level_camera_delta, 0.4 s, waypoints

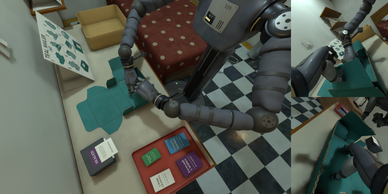R -46 698 450, -2 100 -2, 37 -1 -93, 88, tips 11 -5 124, 20 97 125, 3 98 124, -12 99 122, -28 98 106. L -10 575 365, -45 78 44, 56 63 -55, 28, tips 16 -17 106, 16 -77 107, 6 -44 74, -10 -40 66, -21 -39 59. Camera 1513, 3 88 48, 100 -3 0

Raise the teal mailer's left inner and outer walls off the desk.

R503524508502499498498t504502500i501500500m502499501r500500500l500502499 L520490460489500489500t500501500i500500500m500500499r500500500l500500500
